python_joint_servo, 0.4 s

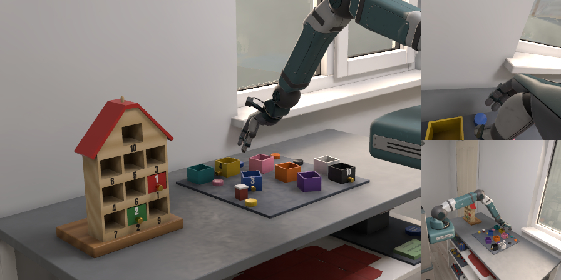R joints 4 64 81 -12 39, 774 -13 83, 28 36 -89, 83 -56 4, 38, tips 15 20 124, 21 73 125, 4 73 125. Torso joints 789. Base. Camera -755 1270 638, 77 -58 -26, -61 -79 -3
arm.servo_j([0.065, 1.122, 1.413, -0.209, 0.680])
arm.gripper.move(0.038)
arm.move_thumb(0.015, 0.020, 0.124)
arm.move_index(0.021, 0.073, 0.125)
arm.move_middle(0.004, 0.073, 0.125)
torso.move(0.789)
base.move(0.000, 0.000, 0.000)

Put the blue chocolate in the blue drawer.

arm.servo_j([0.068, 1.169, 1.380, -0.269, 0.614])
